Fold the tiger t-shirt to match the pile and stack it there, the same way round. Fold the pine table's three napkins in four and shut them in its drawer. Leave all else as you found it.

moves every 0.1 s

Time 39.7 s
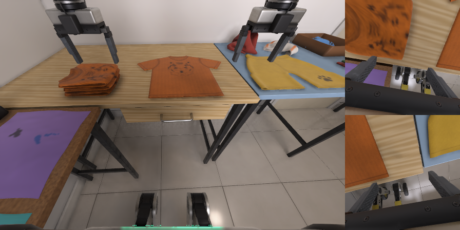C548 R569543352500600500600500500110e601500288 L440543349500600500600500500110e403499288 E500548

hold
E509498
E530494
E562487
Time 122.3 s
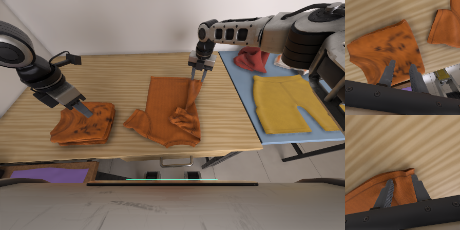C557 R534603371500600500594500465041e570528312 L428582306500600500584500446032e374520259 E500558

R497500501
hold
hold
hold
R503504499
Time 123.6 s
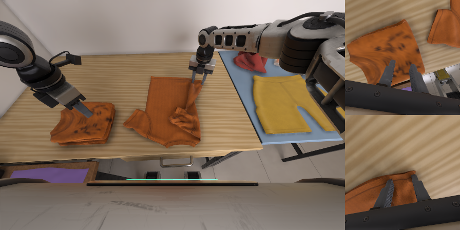C557 R535608370500600500594500466040e570530311 L428582306500600500584500446032e374520259 E500558

R500502500500500500494
hold
hold
hold
R500502500500500500496
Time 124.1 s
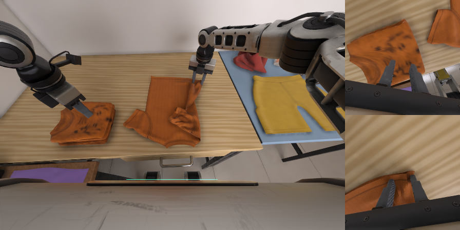C557 R535608370500600500594500466035e570530311 L428582306500600500584500446032e374520259 E500558

hold
R501502500500500500495
hold
hold
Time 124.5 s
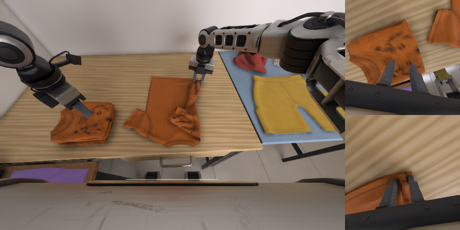C557 R535608371500600501594501466026e570530311 L428582306500600500584500446032e375520259 E500558

R500502499499500500496
hold
hold
hold
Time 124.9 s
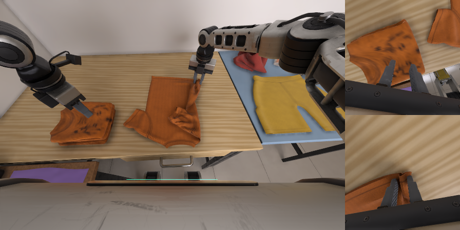C557 R535608370499600500594501466022e570530311 L428582306500600500584500446032e375520259 E500558

R501502500500500499495
hold
hold
hold
R501502500500500500495
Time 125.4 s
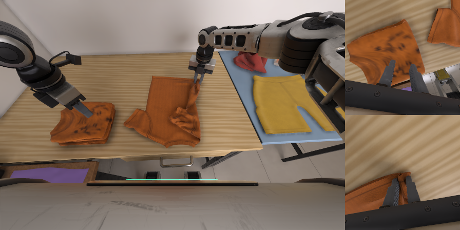C557 R535608371500600500594500466017e570530311 L428582306500600500584500446032e375520259 E500558

hold
hold
hold
R500502499500500500494
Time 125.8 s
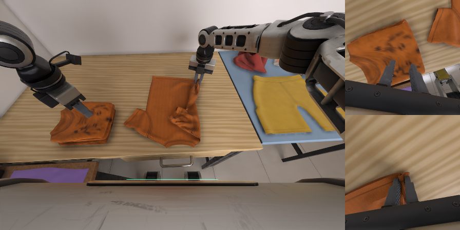C557 R535608371500600500594500466004e570530311 L428582306500600500584500446032e375520259 E500558

R500502499500500500494
R501502500
hold
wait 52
R499494502500498500500e498493500
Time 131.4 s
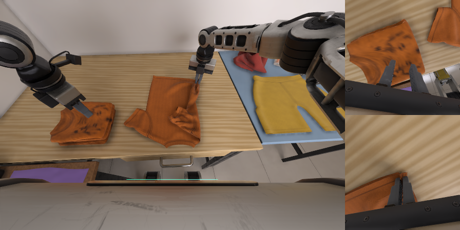C557 R535608370500600500594500466004e570530311 L428582306500600500584500446032e375520259 E500558

R498487504501496500500
R497483506503495500500
R497485505503495499500
R496487505502496499500
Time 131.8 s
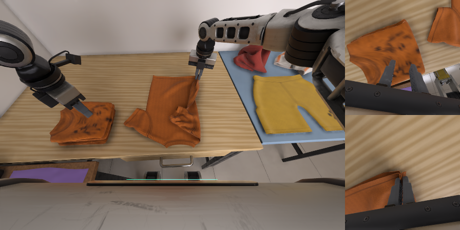C557 R534602372500600504596501473004e570526311 L428582306500600500584500446032e374520259 E500558

R494490504502496500500
R494493505502496500500
R494495505502495500500
R493498505503494497500
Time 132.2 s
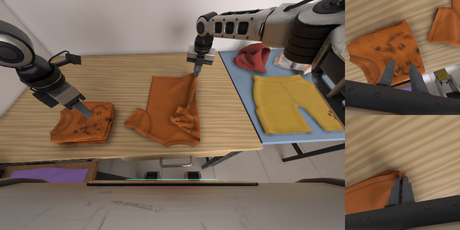C557 R532598374500600506598501479004e568525312 L428582306500600500584500446032e374520259 E500558

R493500505504494493500
R493501505504494491500
R492502504504493491500
R492502504504493492500
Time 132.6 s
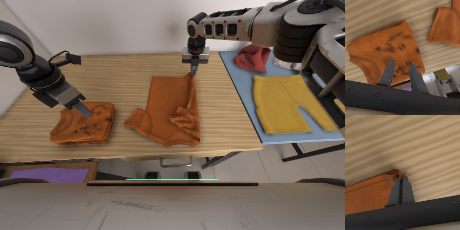C557 R528599376511599513599491489004e562524312 L428582306500600500584500446032e374520259 E500558

R492502503504494492500
R493503502503497491500
R493504500502499491500
R495505500502500491500
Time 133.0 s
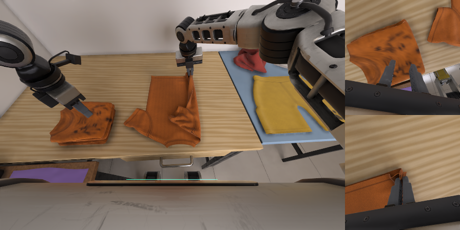C557 R525600377523596518597478494004e554525313 L428582306500600500584500446032e375520259 E500558

R495504500502500491500
R495505500501501492500
R495506500501501492500
R495506500502501491500
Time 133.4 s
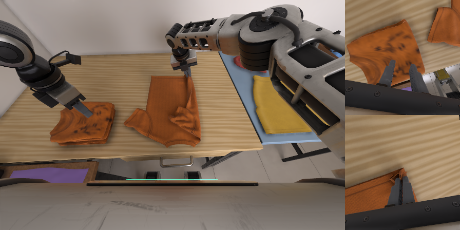C557 R523602377535592519594466492004e545529312 L428582306500600500584500446032e374520259 E500558

R495506499502500492500
R497504499501500495500
hold
hold
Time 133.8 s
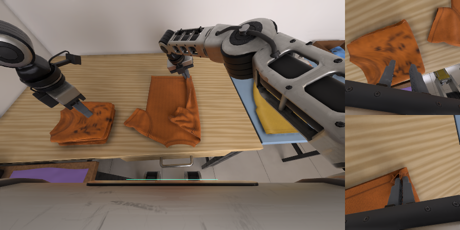C557 R522604377542588521591459491004e539533310 L428582306500600500584500446032e375520259 E500558

hold
R500498501500500500509
R500497501500500500523
R499497500
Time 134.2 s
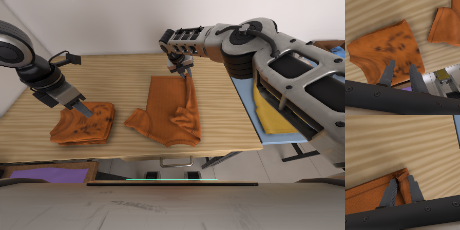C557 R522603377542588521591459491027e539532310 L428582306500600500584500446032e374520259 E500558

R499497499500500500513
R498498500
R498498500
R495499500501500502500
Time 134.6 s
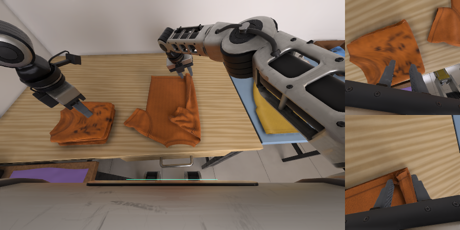C557 R521602377542588521591459491040e538532310 L428582306500600500584500446032e374520259 E500558

R493499500502499505500e510498503
R489500500502498506500e509498502 Le501500500
R487500499502498506500
R484500499502498505500
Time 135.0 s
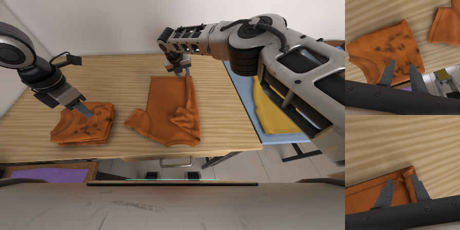C557 R516602377535591524594466492040e542531311 L428582306500600500584500446032e374520259 E500558

R486498500502499506500
R488500499502499506500
R492499499502499505500
R495496498502499503500
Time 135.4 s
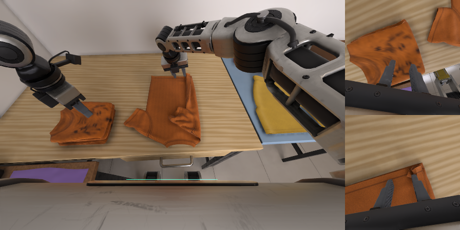C557 R511602377527592528596474493040e544529311 L428582306500600500584500446032e374520259 E500558

R499493496
R500489494
R500484493
R500481491
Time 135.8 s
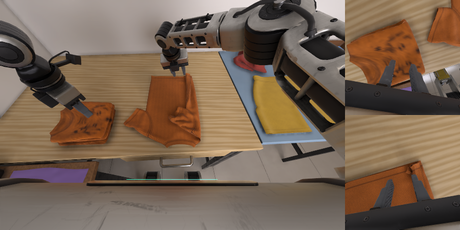C557 R511597374526592529597475493040e548525312 L428582306500600500584500446032e374520259 E500558

R501481491
R500488494
hold
hold
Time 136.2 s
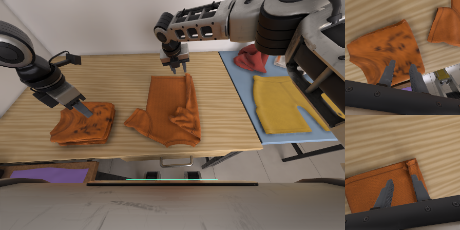C557 R511591372526592529597475493040e550520312 L428582306500600500584500446032e374520259 E500558

hold
R506501502497499507503
R512502503494498513507e529500501
R515502503493498515500e533499499
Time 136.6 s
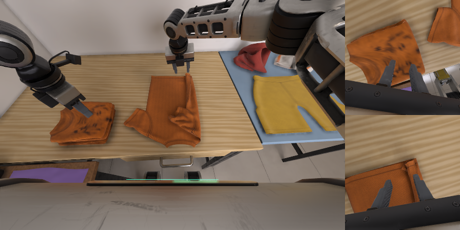C557 R514592373514596524599487496047e556520312 L428582306500600500584500446032e374520259 E500558

R513501503494498515503
R511501502494498515500
R510502502493497515503
R509502502494497516500
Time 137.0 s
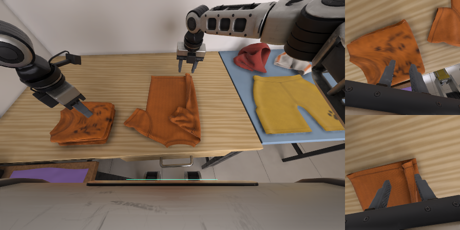C557 R519592374490598514600510500053e568523312 L428582306500600500584500446032e374520259 E500558

R507502501494498516504
R506502500494498515500
R504502500493498515503
R502503500493498515500
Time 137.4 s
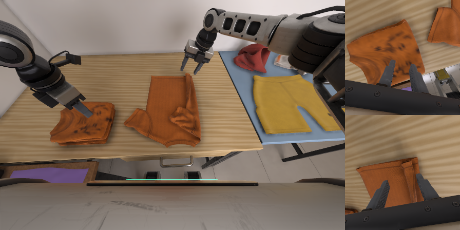C557 R521593374467594504594533501060e575530310 L428582306500600500584500446032e374520259 E500558

R501504499494498514500
R501508499497499508500
R501513500
R500515500500500500500
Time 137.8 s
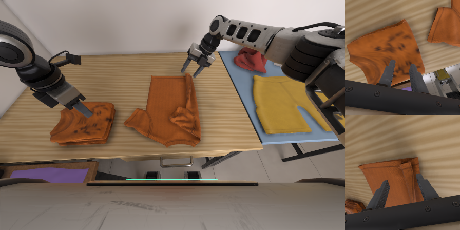C557 R521598374458591500591542500060e576535310 L428582306500600500584500446032e374520259 E500558

R500513500
R499508500
R497502500500500500500
R493500500
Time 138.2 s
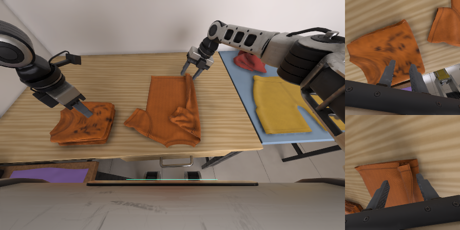C557 R521600374458591500591542501060e575537310 L428582306500600500584500446032e374520259 E500558

R490500500
R488500500
R487500500
R485500500e489497502
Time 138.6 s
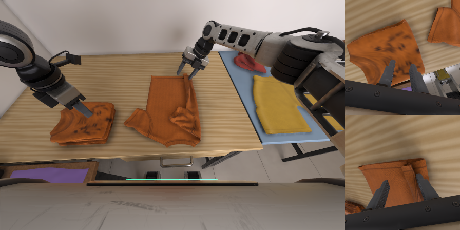C557 R515600373458591500591542501060e571538310 L428582306500600500584500446032e374520259 E500558

R485500500
R485499500
R487500500
R488500500
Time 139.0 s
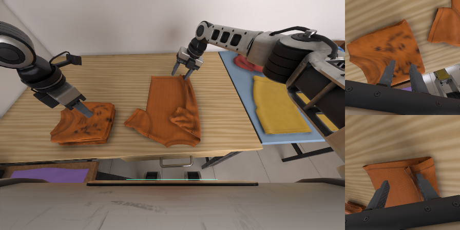C557 R509601373458591500591542500060e567537311 L428583306500600500584500446032e374520259 E500558

R489500500
R492500500
R495500500
R498497499
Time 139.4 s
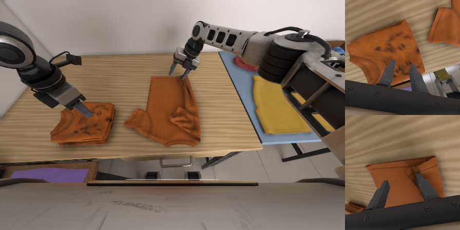C557 R506601373458591500591542501060e564538311 L428583306500600500584500446032e374520259 E500558

R499493498
R501488497
R502484495
R503481495
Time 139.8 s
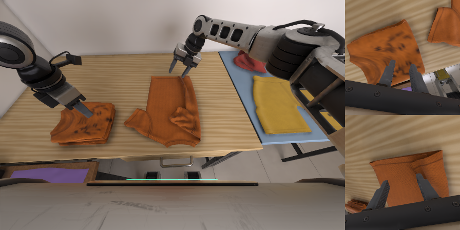C557 R506595372458591500591542501060e567535311 L428583306500600500584500446032e374520259 E500558

R503480495
R502487497
R501496499
hold
hold
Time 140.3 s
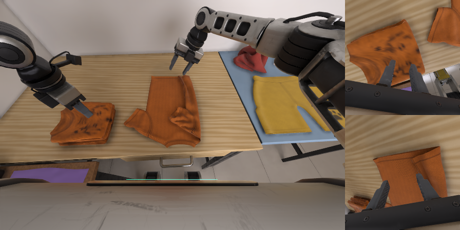C557 R507590371458591500591542501060e570532311 L428583306500600500584500446032e374520259 E500558

R516497492501494498497e516493497 L501500500
R532494485503489496495e531488494 L501500501500499500503
R538492483504487495500 L503499501
R536492482504486495500 L504500502500499500500
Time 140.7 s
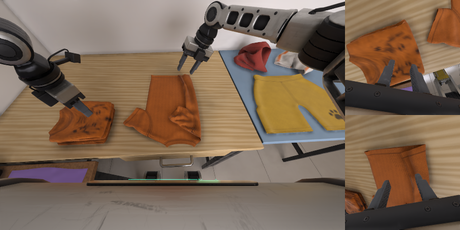C557 R518587366462593498592538514055e581527309 L429581307500600500585500447035e375520259 E500558

R535493482504486494500 L504502502500499500500
R534493482504487494496 L505501502500499500500
R533493482503487494500 L506501501500499500500
R532494481503487495500e525491486 L507502502500499500500
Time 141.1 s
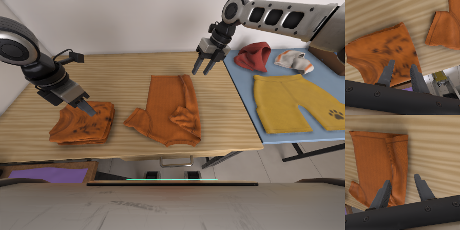C557 R533584358471596497590528535051e593524303 L431582307500600500585500448035e376519262 E500558

R530495481503487495500e524489484 L509502503500499500500
R529496481504487495495 L511503503500498500500
R528497481503486494500 L514504504
R527496481503486494500 L518504506e509491520
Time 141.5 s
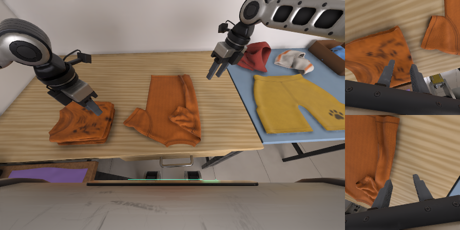C557 R546582349479598498582519554046e604521296 L436583309500600500587500450035e378517267 E500558

R525498481504487495500 L521506506500499500500
R523499481504487495500 L522507506
R521500480502487496500 L523508506500499499500
R520500479501486497497 L522508506500499499500
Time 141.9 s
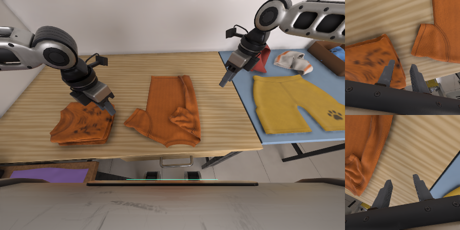C557 R556582341486599500571510570046e612520288 L445587312500600500587500451035e384516278 E500558

R519500479501486497500 L521509506500498500500
R519500479501486497500 L520509506
R518500478500486497500 L516509505501499500500
R518500478500486497500 L513509504
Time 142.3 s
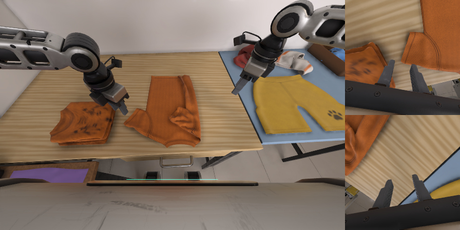C557 R564582331491600499554506584043e619521279 L454591314499600500588500453035e390516287 E500558

R517500478501486498500 L510509503
R516500478501486498497 L508509503e509501509
R515500477501487497500 L507510502500499500500e508500508
R514500477500487497500 L507510502
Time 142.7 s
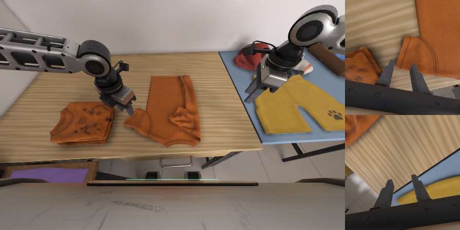C557 R571582321495600499536503593040e624522270 L458595315500600500589501454035e394517291 E500558

R514500477500486497500 L506511502
R513500477501486497500 L504512502
R511500476501486498500 L503512501
R509500477501487498500 L502511500
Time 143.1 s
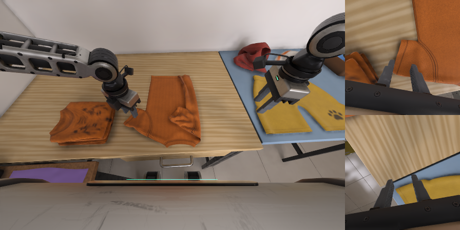C557 R577582311499600500515500599040e628524260 L460600316500600500589500454035e397519294 E500558

R505500486500492498500 L501507501
hold
L500500500
hold
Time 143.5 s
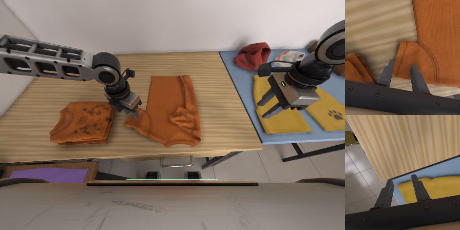C557 R578582307500600500508500600040e629524257 L460602316500600500589500454035e397520294 E500558

hold
hold
L500505498500501500500
L500510496500502500500
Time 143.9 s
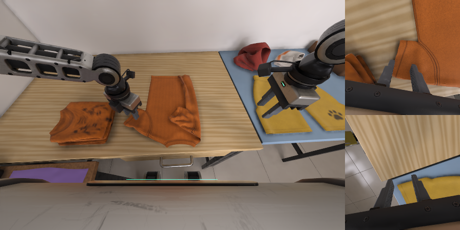C557 R578582308500600500508500600040e629524257 L460603315500600500588500453035e397520294 E500558

L500511496500503500500
L499509497500503500500
L499508498
L500506500
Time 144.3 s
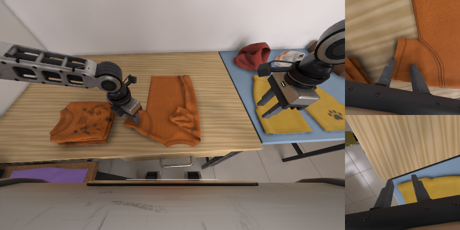C557 R578582308500600500508500600040e629524257 L460607314500600500587500450035e397523295 E500558

L500504501
L500503500
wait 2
L500503500500500500495
hold
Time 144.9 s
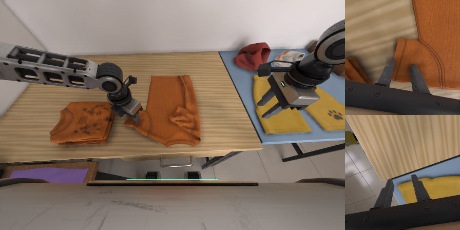C557 R578582308500600500508500600040e629524257 L460608315500600500587501450035e397523295 E500558

hold
R500500500
L500503500499500500495
hold
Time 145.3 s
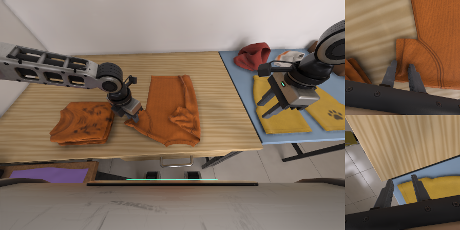C557 R578582307500600500508500600040e629524257 L460608315500600500587500450025e397523295 E500558

L501503499500500500496
hold
L501503498500500500495
L502503498
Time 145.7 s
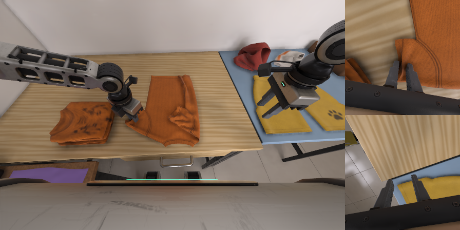C557 R578582307500600500508500600040e629524257 L460608315500600501587501450017e398523295 E500558

L502503498499500500496
L503503498
L502503498500500500494
L503503497500500499494
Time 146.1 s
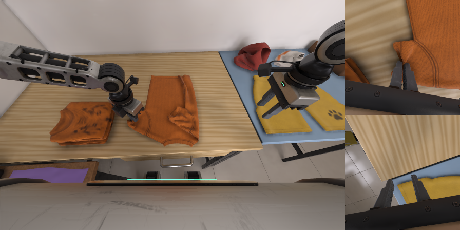C557 R578582307500600500508500600040e629524257 L461608314499600501587501450005e398523296 E500558

L503503497
hold
hold
hold
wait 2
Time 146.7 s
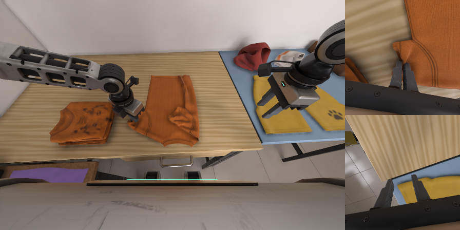C557 R578582307500600500508500600040e629524257 L462608314500600501587500450005e398523296 E500558

L506497498499497500500
L512490497499493500500
L515486498500492500500e509490507
L515485499500492500500
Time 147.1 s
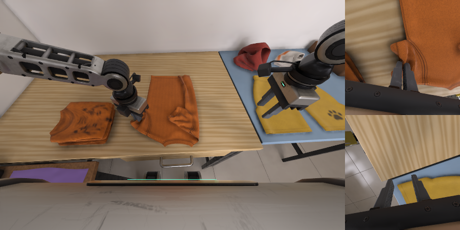C557 R578582307500600500508500600040e629524257 L467603313500600500591500459005e401522298 E500558

L514486499500492500500
L514487499500492500500
L515486499500492500500
L515486499500492500500
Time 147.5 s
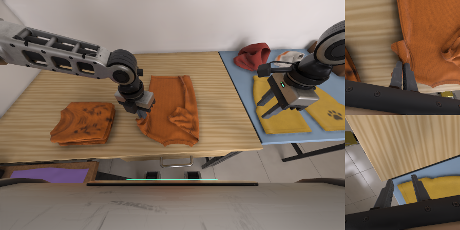C557 R578582307500600500508500600040e629524257 L473597312500600500595500470005e406519301 E500558

L514485499500492502500
L513485499500492504500
L514484499500492504500
L514484499499492504500
